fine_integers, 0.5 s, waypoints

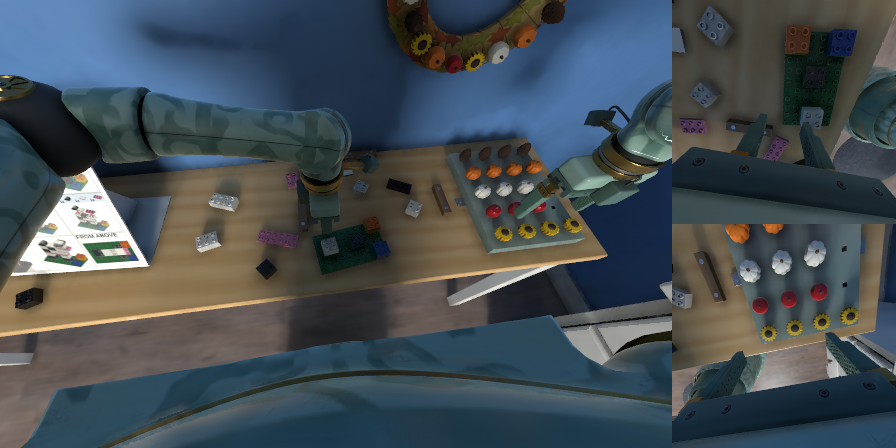R 354 -446 140, 0 0 -100, 0 -100 0, 110. L 421 -21 84, -1 -1 -100, -100 4 1, 47. Base. Camera 165 -9 530, 47 -6 -88, -13 -99 0
35425,-44558,13976,31379,23,38,11000,42121,-2123,8430,21695,-22579,-23,4650,0,0,0

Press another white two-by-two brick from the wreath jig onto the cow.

35437,-44577,13950,31377,23,30,11000,55811,-2205,7314,14046,-28139,170,4650,4,-5,0
